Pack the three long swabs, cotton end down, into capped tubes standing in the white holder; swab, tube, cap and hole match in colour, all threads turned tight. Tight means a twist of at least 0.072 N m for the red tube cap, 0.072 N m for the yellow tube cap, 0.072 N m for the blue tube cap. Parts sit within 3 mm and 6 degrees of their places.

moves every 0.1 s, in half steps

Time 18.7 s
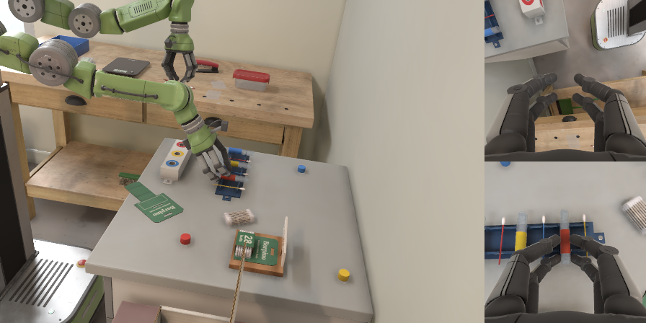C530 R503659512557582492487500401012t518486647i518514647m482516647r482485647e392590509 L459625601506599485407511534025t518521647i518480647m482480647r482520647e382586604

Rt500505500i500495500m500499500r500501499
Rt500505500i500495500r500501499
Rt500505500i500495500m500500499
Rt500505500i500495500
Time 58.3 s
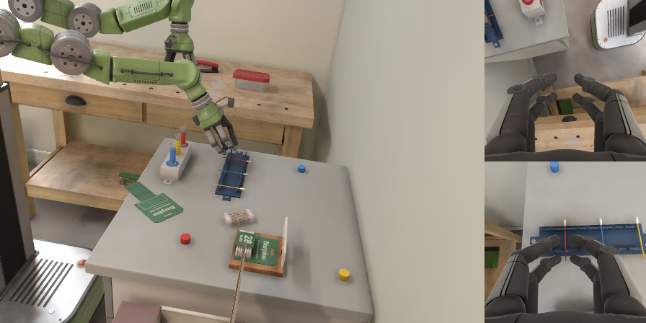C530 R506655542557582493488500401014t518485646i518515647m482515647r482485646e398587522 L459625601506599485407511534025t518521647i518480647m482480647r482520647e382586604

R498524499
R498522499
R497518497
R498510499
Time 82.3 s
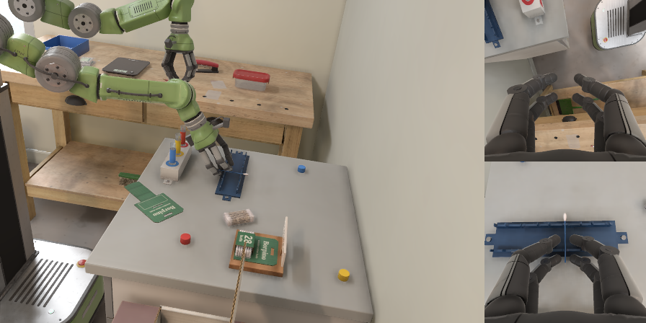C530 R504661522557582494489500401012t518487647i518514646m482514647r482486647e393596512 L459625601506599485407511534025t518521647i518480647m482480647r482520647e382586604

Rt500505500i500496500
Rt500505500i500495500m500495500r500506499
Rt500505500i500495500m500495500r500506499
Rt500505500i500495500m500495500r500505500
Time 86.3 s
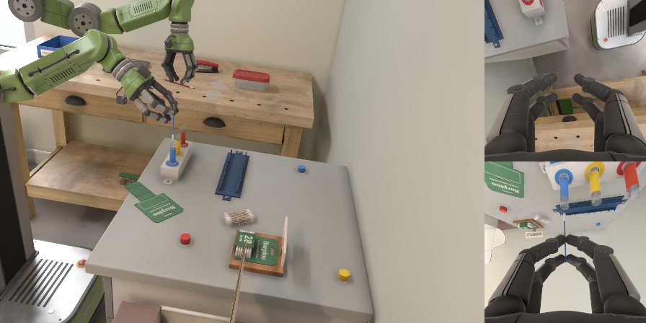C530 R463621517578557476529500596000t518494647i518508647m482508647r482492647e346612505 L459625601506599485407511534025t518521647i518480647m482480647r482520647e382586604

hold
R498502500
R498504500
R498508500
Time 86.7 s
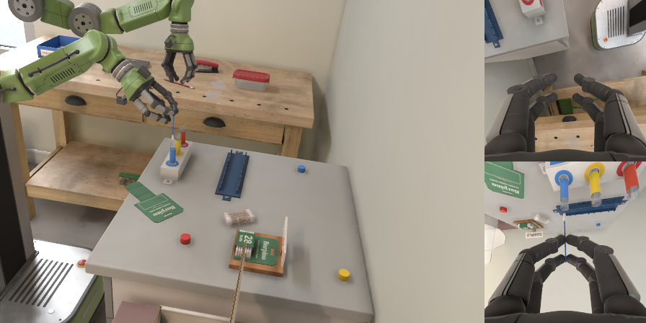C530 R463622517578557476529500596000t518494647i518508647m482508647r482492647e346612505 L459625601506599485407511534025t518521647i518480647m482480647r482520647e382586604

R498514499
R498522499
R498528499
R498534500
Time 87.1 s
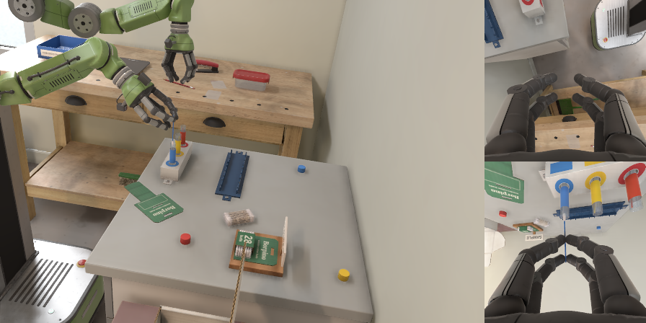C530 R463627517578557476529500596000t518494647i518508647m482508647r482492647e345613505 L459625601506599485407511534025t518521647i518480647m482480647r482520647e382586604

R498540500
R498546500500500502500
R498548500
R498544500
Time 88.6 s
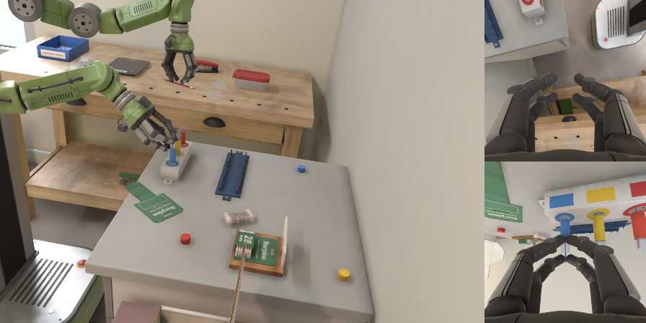C530 R463643517578558476530500596002t518491646i518509646m482509647r482491646e343615504 L459625601506599485407511534025t518521647i518480647m482480647r482520647e382586604

Rt500496500m500504500
hold
hold
hold
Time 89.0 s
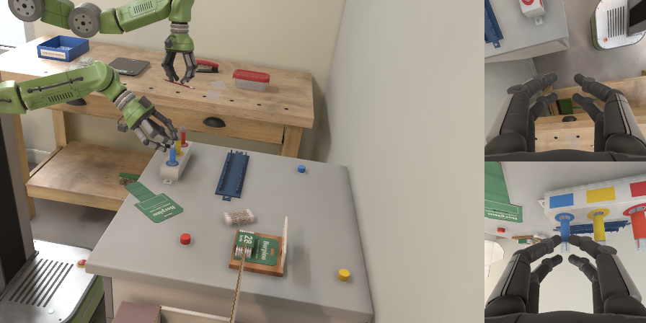C530 R463643517578558476530500596009t518488646i518512646m482512646r482488647e343615504 L459625601506599485407511534025t518521647i518480647m482480647r482520647e382586604

hold
R499490494497498503500t500494500i500506500m500506500r500494500 L497498495506510499500
R500480484491496506500t500489500i500512500m500511500r500489500 L497500486511522495500
R504472464477488514500t500489500m500511500r500489500 L496502472523540493500
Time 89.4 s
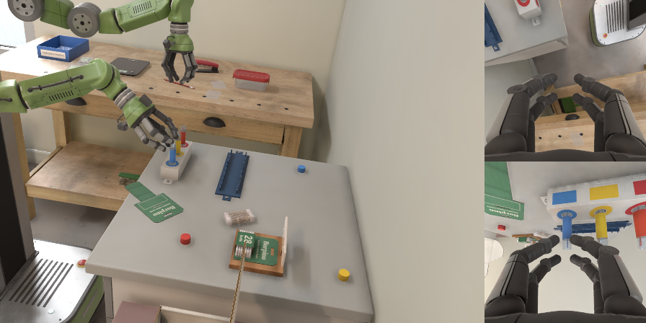C530 R463641516577559475528504596019t518482646i518517646m482517646r482483647e343615504 L459625600506599489410510542025t518521647i518480647m482480647r482520647e382585603

R509470442460476524500i500508500 L492504459533558490500e488512474
R515474416443462538500e515492503 L489508445543576490500e480522468
R522482392431454547500 L485514438549586491500
R534498373426448554500i500485499 L486520431553590492500
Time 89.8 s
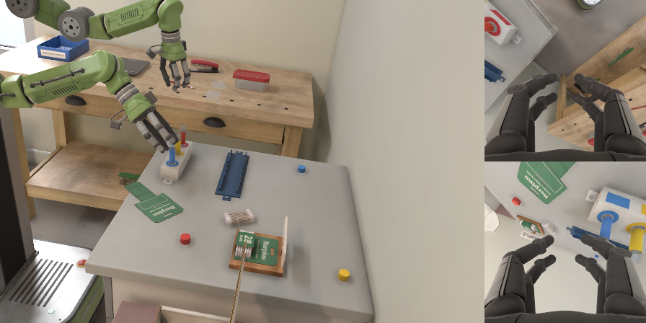C530 R465636500568567470497543590038t518475646i518529647m482524647r482476647e349612505 L457627590514598513444497583025t518521647i518480647m482480647r482520647e377589597

R536508372431444557500i500495500 L486524429556590495500
R534516373438440558500 L482528432557588499500
R533520377444438558500 L479530435558586501500
R534524383448434559500 L475532438558584503500
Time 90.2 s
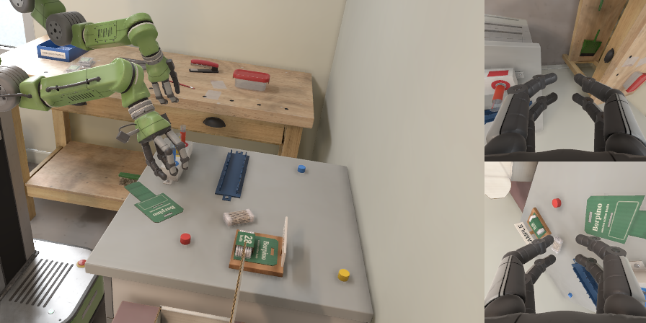C530 R473640473552577464440563550033t518475646i518524647m482524647r482476647e365607502 L455632576533586538504458591025t518521647i518480647m482480647r482520647e369591593

R537530388455430560500 L478534440561584504500
R541536396459426561500 L482536441565582505500
R540540406463422562500e556472475 L482538443567578505500e484508492
R535540428471422558500 L485536446571576506500
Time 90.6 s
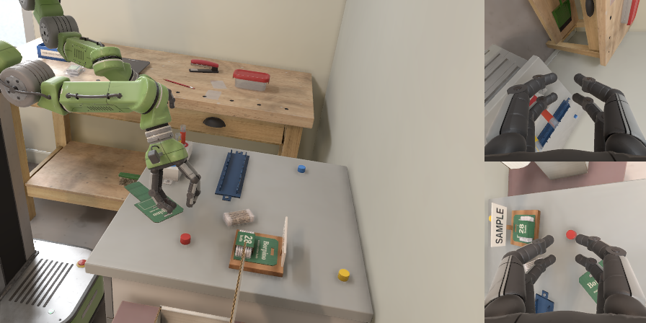C530 R481648450536585462407534489033t518475646i518524647m482524647r482476647e384599493 L452639563558566548550425543025t518521647i518480647m482480647r482520647e364594591

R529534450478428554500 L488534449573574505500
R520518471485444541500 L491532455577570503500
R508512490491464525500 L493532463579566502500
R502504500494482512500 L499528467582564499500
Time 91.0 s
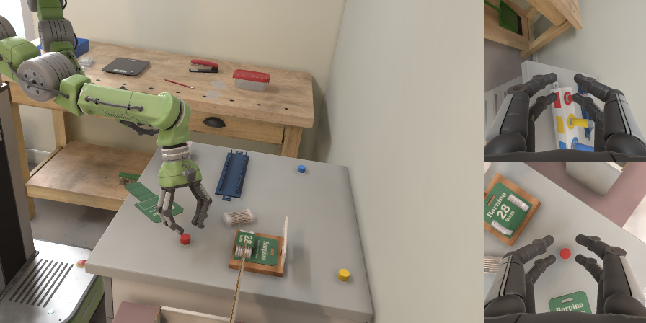C530 R485654443524590464413504451033t518475646i518524647m482525647r482476647e396591487 L451645554578544544558422477025t518521647i518480647m482480647r482520647e362597589

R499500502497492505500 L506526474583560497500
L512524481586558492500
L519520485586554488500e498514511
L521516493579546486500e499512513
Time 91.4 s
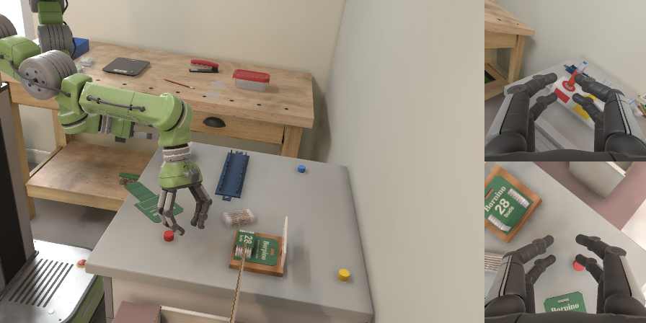C530 R485654443523591464416500446033t518475646i518524647m482525647r482476647e397590487 L454650546596515523527464411025t518521647i518480647m482480647r482520647e361601590

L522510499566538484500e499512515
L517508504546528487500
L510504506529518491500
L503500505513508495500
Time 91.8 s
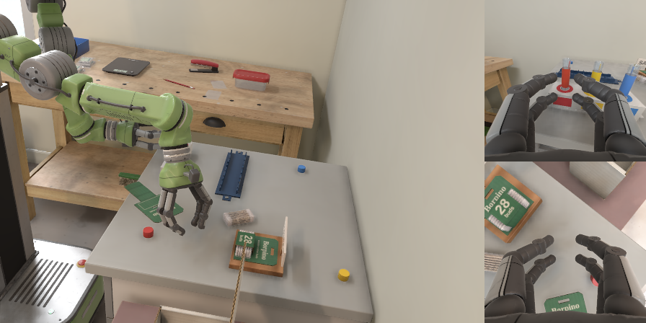C530 R486654443523591464416500446033t518475646i518524647m482525647r482476647e397590487 L458652545600501504504499400025t518521647i518480647m482480647r482520647e361603593

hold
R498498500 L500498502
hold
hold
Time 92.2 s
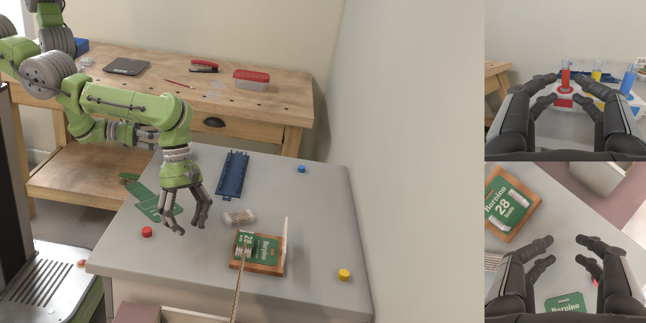C530 R486654443523591464416500446033t518475646i518524647m482525647r482476647e397590487 L458652545600500503503501400025t518521647i518480647m482480647r482520647e361603593

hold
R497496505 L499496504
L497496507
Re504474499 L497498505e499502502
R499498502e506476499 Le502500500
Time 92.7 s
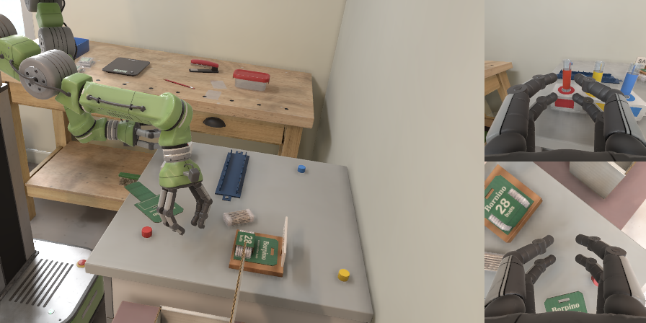C530 R485654443523591464416500446033t518475646i518524647m482525647r482476647e397588487 L458652546600500503503500400025t518521647i518480647m482480647r482520647e360603593

hold
hold
R487496505505496503500
R468494512511490510500
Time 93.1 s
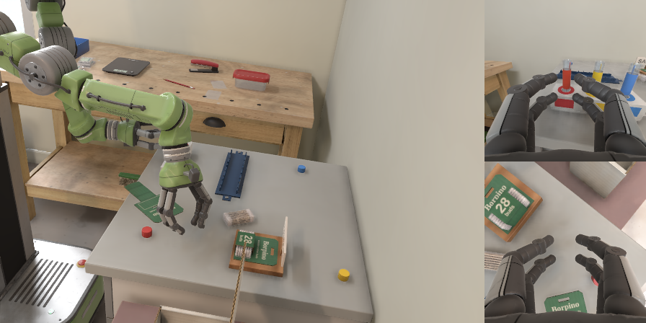C530 R485654443523591465416500446033t518475646i518524647m482525647r482476647e397588487 L458652546600500503503500400025t518521647i518480647m482480647r482520647e361603593

R442490516519482518500
R419488521526476525500
R406494526536470533500
R407504524539468536500
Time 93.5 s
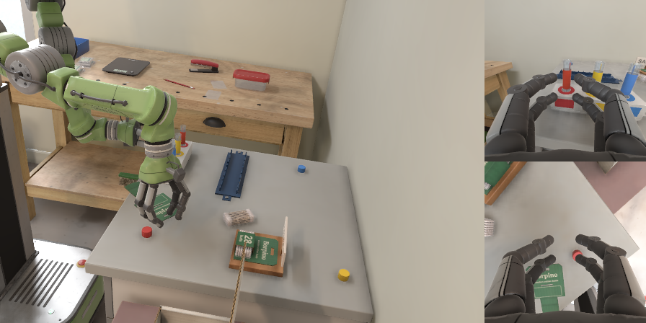C530 R472653447513597482425498434033t518475646i518524647m482525647r482476647e391586485 L458652546600500503503500400025t518521647i518480647m482480647r482520647e361603593

R430510516534472533500
R455512511526478525500
R477508507516488515500
R489504505508496508500
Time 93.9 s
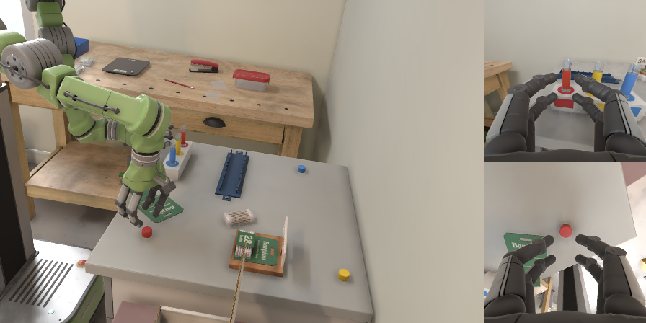C530 R458655451493600506439501421033t518475646i518524647m482525647r482476647e393582480 L458652546600500503503500400025t518521647i518480647m482480647r482520647e361603593

R493498504503498503500
hold
hold
R498498500
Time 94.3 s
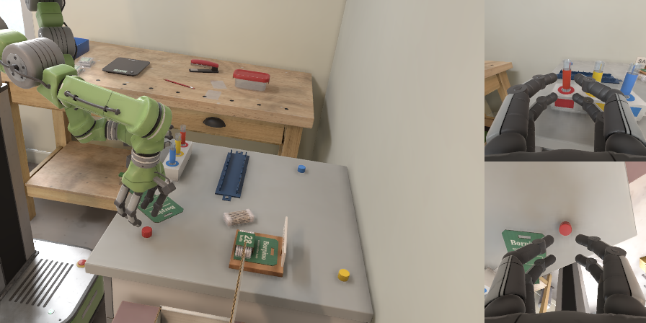C530 R458655451492599507440501420033t518475646i518524647m482525647r482476647e393581480 L458652546600500503503500400025t518521647i518480647m482480647r482520647e361603593

R500500500
R498504500
R499506502
R497512503
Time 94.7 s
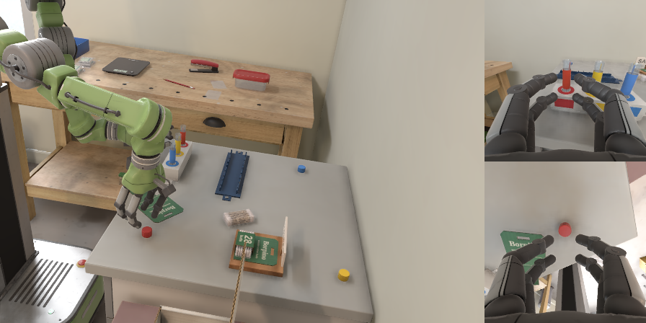C530 R458656451492599507440501420033t518475646i518524647m482525647r482476647e394581480 L458652546600500503503500400025t518521647i518480647m482480647r482520647e361603593

R496518501498500500500
R496526501
R499526502
R499522502
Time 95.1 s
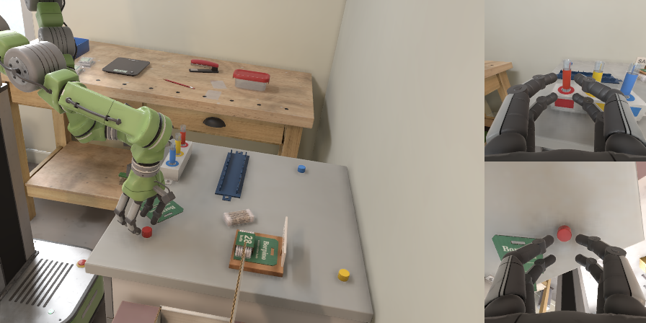C530 R457662451491599506440500420033t518475646i518524647m482525647r482476647e394583479 L458652546600500503503500400025t518521647i518480647m482480647r482520647e361603593

R498516500
R498510500
R499506502
hold
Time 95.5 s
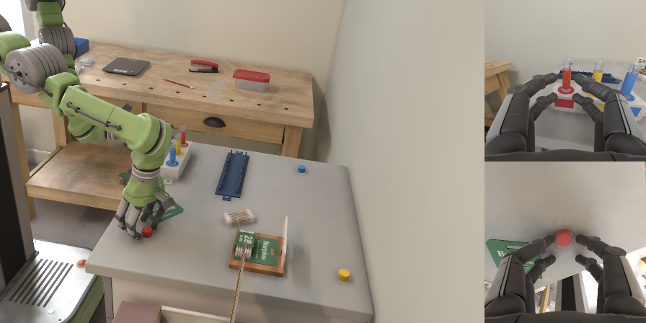C530 R457664451491599506440500420033t518475646i518524647m482525647r482476647e395584479 L458652546600500503503500400025t518521647i518480647m482480647r482520647e361603593

R499500502i500501500
hold
hold
Rt500505500i500495500m500495500r500505500
hold
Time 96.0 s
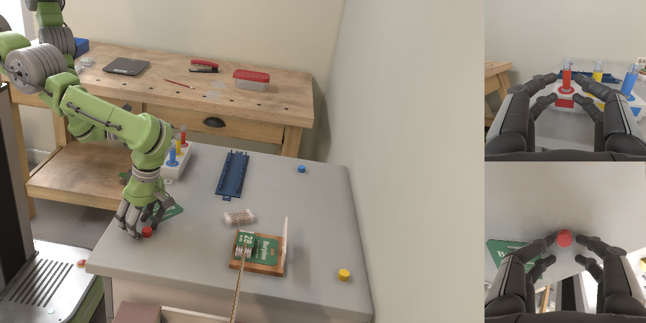C530 R458665451491599506440500420029t518478646i518523647m482523647r482477647e395584479 L458652546600500503503500400025t518521647i518480647m482480647r482520647e361603593

Rt500505500m500495500r500505500
Rt500505500i500495500m500495500r500505500
Rt500502500i500498500m500498500r500502500
Rt500505498i500491497m500492497r500509497
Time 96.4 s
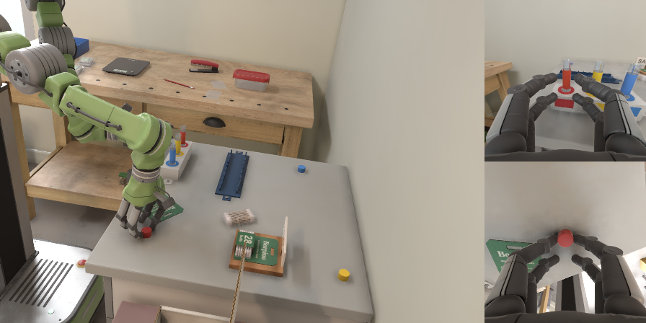C530 R458664451491599506440500420022t518482647i518520647m482518646r482482647e395584479 L458652546600500503503500400025t518521647i518480647m482480647r482520647e361603593

Rt500510496i500483494m500485494r500516494
Rt500514494i500478491m500480491r500520491
Rt500512495i500483493m500489495r500511495
Rt500508498i500490497m500500501r500500501
Rt500506499i500492498m500502502r500498502
Rt500506498r500498501
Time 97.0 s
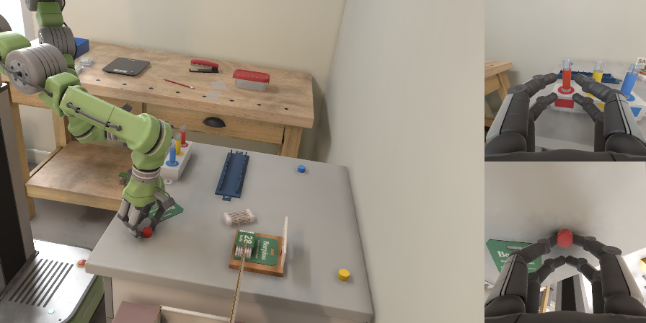C530 R458665451491599506440500420019t518483646i518517646m482508643r482493643e395584479 L458652546600500503503500400025t518521647i518480647m482480647r482520647e361603593

hold
R497494505t500505498i500493497m500502500r500498500
R498482509500498500500i500493498r500498501
R499462523500490500500m500502501r500498501
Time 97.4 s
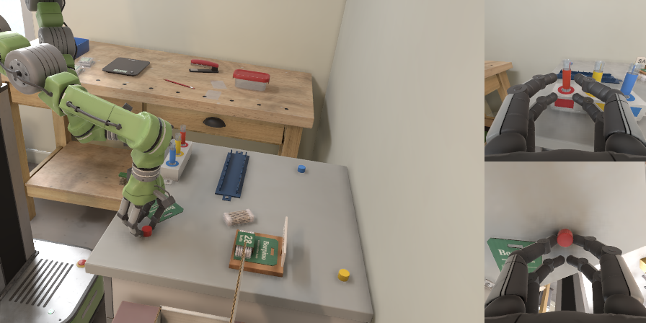C530 R457664451491599506440500420019t518483646i518518646m482509644r482492644e394584480 L458652546600500503503500400025t518521647i518480647m482480647r482520647e361603593

R499442541498480500500i500494498m500502501
R502430561498470500500i500493498m500501501
R503428583500462500500t500506498i500491497m500499499r500501499
R505434600500458500500i500490497m500497499r500502499
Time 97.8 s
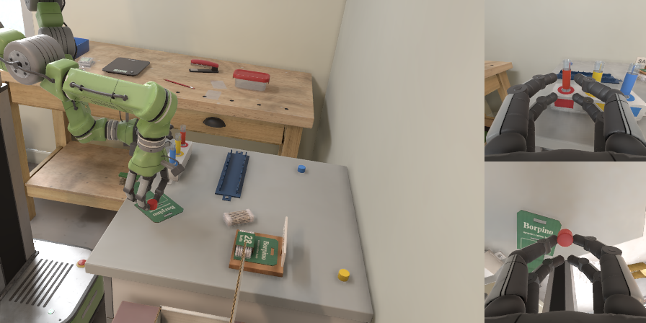C530 R458650463491600503458499409019t518483646i518518646m482511644r482490644e391581487 L458652546600500503503500400025t518521647i518480647m482480647r482520647e361603593

R507442607500456502500t500507497i500489496m500496498r500503498
R508450611500458502500t500508497i500488496m500496499r500504499
R509458615500462502500t500509496i500487495m500496498r500504498
R507464618500464502500t500509497r500503499
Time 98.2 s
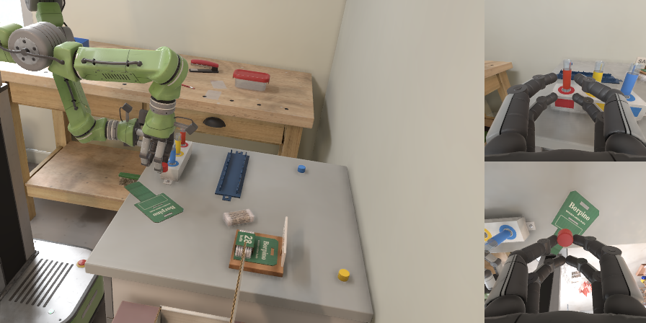C530 R460639487490600500487499401018t518483646i518518646m482507643r482493643e389577497 L458652546600500503503500400025t518521647i518480647m482480647r482520647e361603593

R508466619500464500500e507494548
R508470619502462500500e509498547
R509476619502462500500t500506498i500491497m500502501r500498501
R511480619502460500500t500503499i500495499m500505502r500495502
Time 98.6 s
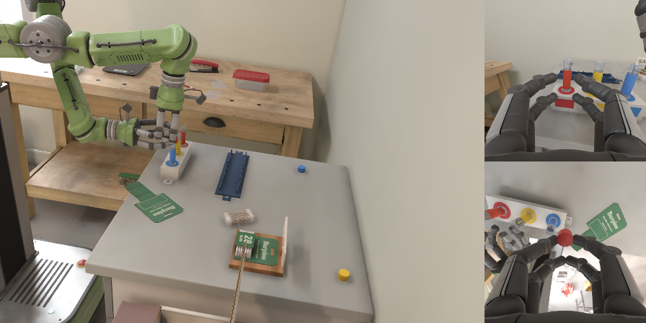C530 R462633512491600497515498401018t518483646i518518646m482507643r482493643e391575508 L458652546600500503503500400025t518521647i518480647m482480647r482520647e360604594

R509488619502456500500t500504499i500494499m500504502r500496502
R510494611502452500500t500505498i500492497m500501500r500499500
R509506599503450497500i500493497m500501500r500499500e519504545 Le500498500
R508510576503452497500i500492497m500499499r500501499e512508534
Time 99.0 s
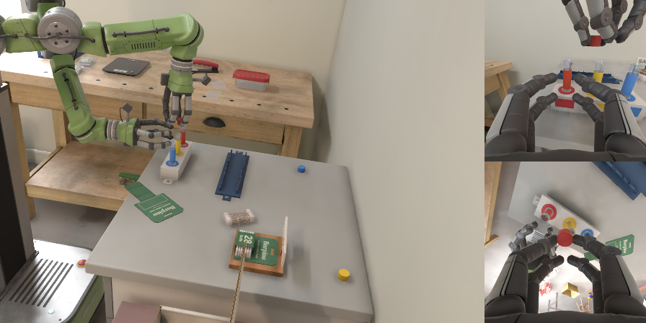C530 R465632536493600495548499412019t518483646i518518646m482510644r482490644e395573518 L458652546600500503503500400025t518521647i518480647m482480647r482520647e361604593

R505512546503462497500t500507498i500491497m500498499r500502499e509508522 Le500500500
R504508524501476498500t500505498i500492498m500499500r500501500
R500506508502488500500t500504499i500495499m500502501r500498501
R498502500
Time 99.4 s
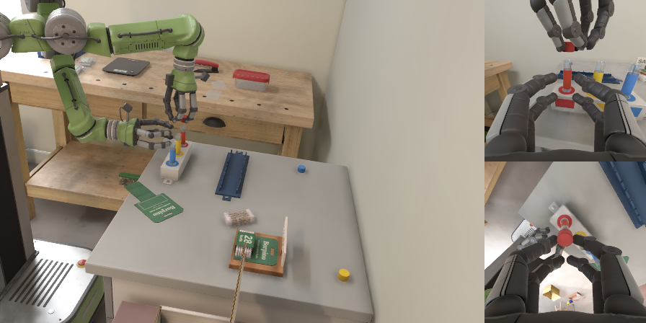C530 R466634543494600494565499424019t518483646i518518646m482509644r482491644e396574522 L458652546600500503503500400025t518521647i518480647m482480647r482520647e361604593

Ri500494498
hold
hold
R498498500
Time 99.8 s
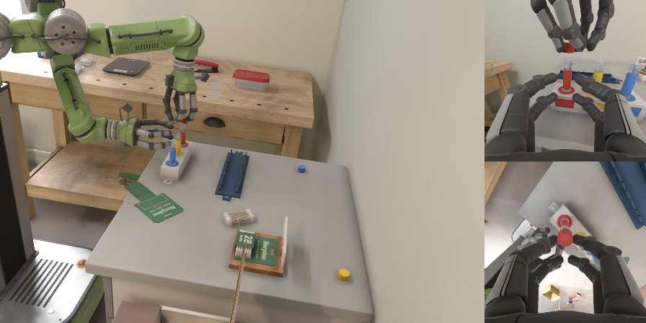C530 R466635543494600495565500424020t518483646i518518646m482511644r482489644e396574522 L458652546600500503503500400025t518521647i518480647m482480647r482520647e361604593

R498498500501500498500
R495502497508500490500 L500498500
R490506494514500482500 L502498500
R486510491521500477500 L506498499
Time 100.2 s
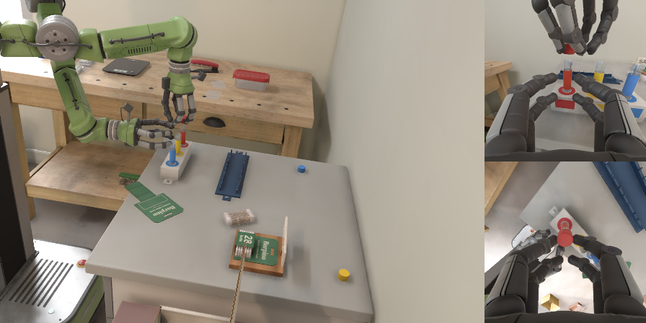C530 R466636543503600502565499424020t518483646i518518646m482511644r482489644e391578519 L459652546600500503503500400025t518521647i518480647m482480647r482520647e361604593

R485510489524498472500 L510498498
R488512491523500474500i500493498m500499500r500501500 L514498499
R490510494518500479500 L516498498
R495508497511500487500i500494498m500500501r500500501 L516500500
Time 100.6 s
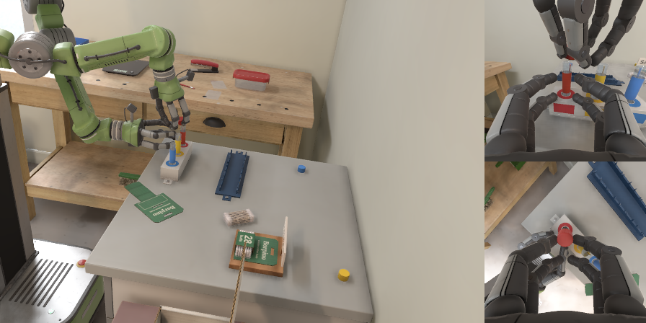C530 R464638541520596517565500424019t518483646i518518646m482511644r482490644e378588513 L462652546600500503503500400025t518521647i518480647m482480647r482520647e362604592

R498508500m500501500r500499500 L518500500
R498508500 L518500500
R498506500 L516498500
R500504502 L515496501
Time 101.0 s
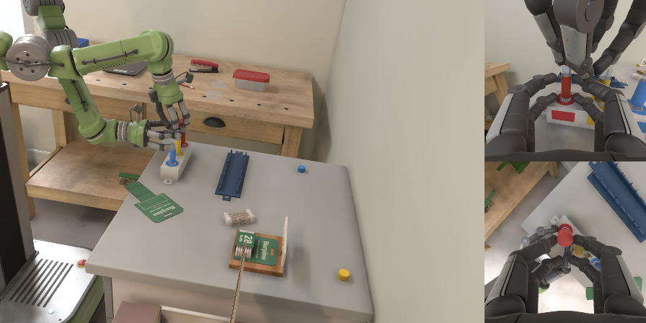C530 R464640541521596518565500424019t518483646i518518646m482512644r482489645e376590512 L467652546600500503503500400025t518521647i518480647m482480647r482520647e364604590

R501500504 L512498499
R501500504 L510498498
R503500503 L506498501
R503498505497500503500
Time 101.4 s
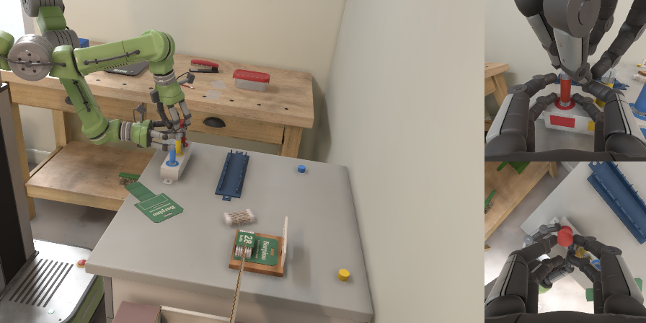C530 R465640542521596518565500424019t518483646i518518646m482512644r482489645e377590512 L469652546600500503503500400025t518521647i518480647m482480647r482520647e365604590

R501496506493500506500
R503496505487500513500 L498500500
R503496503482500521500
R503494505479500525500m500499500r500501500
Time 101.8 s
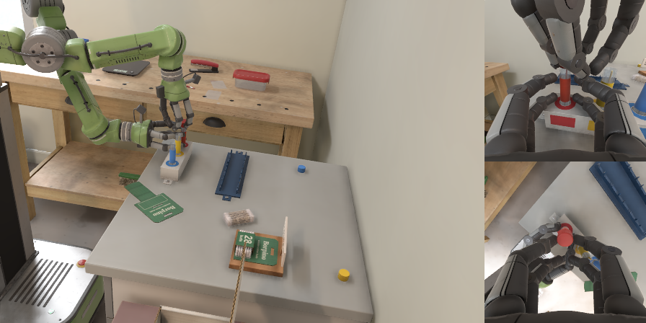C530 R466639543509599507565500424019t518483646i518518646m482512644r482489645e384585516 L469652546600500503503500400025t518521647i518480647m482480647r482520647e365604590

R503496505479500525500
R503494503479500523500 L498498500500500498500
R500496502482500519500
R499496502488500511500m500501500
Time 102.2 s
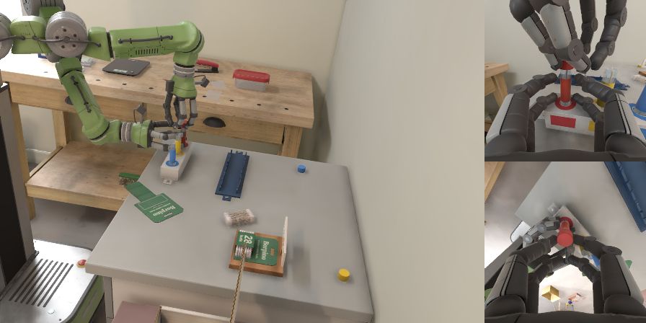C530 R466639543494600494565500424019t518483646i518518646m482511644r482489644e396575522 L469652546600500503503500400025t518521647i518480647m482480647r482520647e365605590

hold
hold
hold
hold
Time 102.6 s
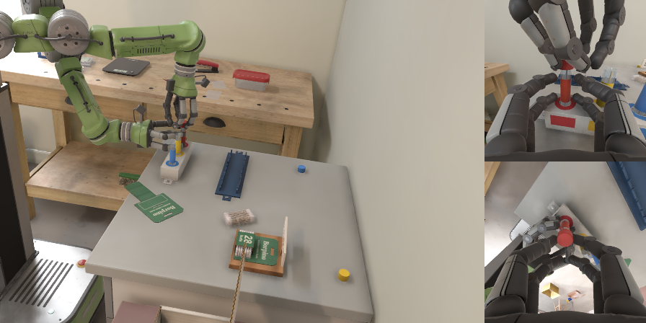C530 R466639543493599492565499424019t518483646i518518646m482512644r482489644e397574523 L469652546600499503503500400025t518521647i518480647m482480647r482520647e365605590

hold
R500500498 L500500498
hold
L497498497
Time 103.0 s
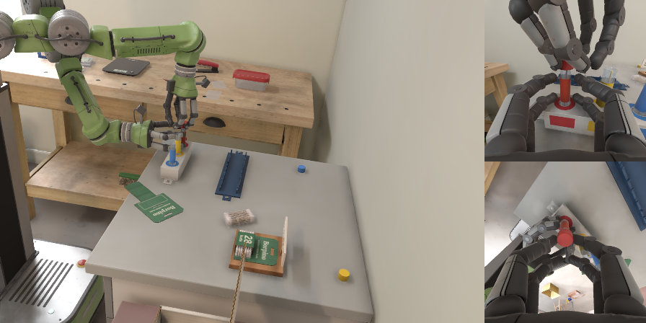C530 R466639543493599492565499424019t518483646i518518646m482512644r482489644e398574523 L469652546600499503503500400025t518521647i518480647m482480647r482520647e366605589

hold
R496498499
Rm500499500 Lt500497500i500503500m500503500r500496500
R498502499t500505498i500493498m500498500r500501500 Lt500495500i500506500m500506500r500494500
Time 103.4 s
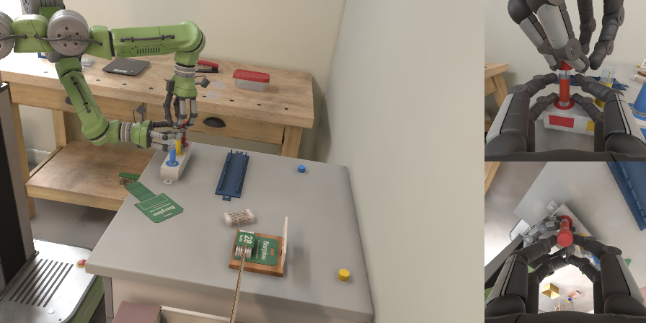C530 R466639543493599492565499424019t518483646i518518646m482512644r482489644e397574523 L469652545600499503503500400024t518520647i518480647m482480647r482520647e366605589

R498504499 L499500502t500495500
R498504499 Lt500495500i500506500m500506500r500494500
R496504499 Lt500499500i500503499m500503499r500497499
Lt500495498i500508497m500508497r500491497
